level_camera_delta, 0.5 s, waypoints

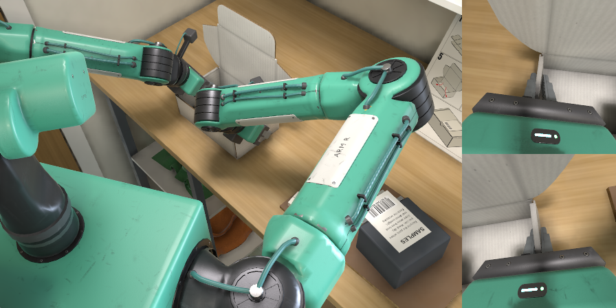R -5 884 819, 47 79 40, 67 -2 -74, 9. L -142 862 979, 41 75 52, 65 16 -74, 13. Base. Camera 909, -7 76 65, 100 9 0

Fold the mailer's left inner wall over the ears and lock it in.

R500504502502500496498 L501507500484500487492 B500500500
